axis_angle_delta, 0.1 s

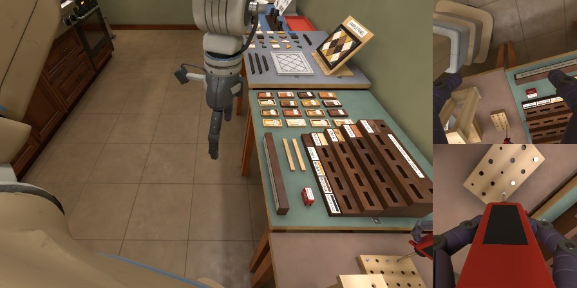R 503 -342 168, 0 1 -100, 34 94 1, 34, tips 0 -27 145, 0 24 146. L 361 195 422, -1 -1 -100, 96 28 -1, 100, tips 0 59 146, 0 -58 146. Base. Camera 84 41 740, 57 35 -74, 52 -86 0

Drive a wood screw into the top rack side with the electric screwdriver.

right position: 0.0 0.0 -0.2; rotation: 0.87 -0.40 -0.30 0.1; gripper: 1.9; thumb: 0.0 3.9 -1.9; index: 0.0 -5.2 -3.6
left position: 0.0 0.0 0.0; gripper: 10.0; thumb: 0.0 0.0 0.0; index: 0.0 0.0 0.0
base: 0.0 0.0 0.0
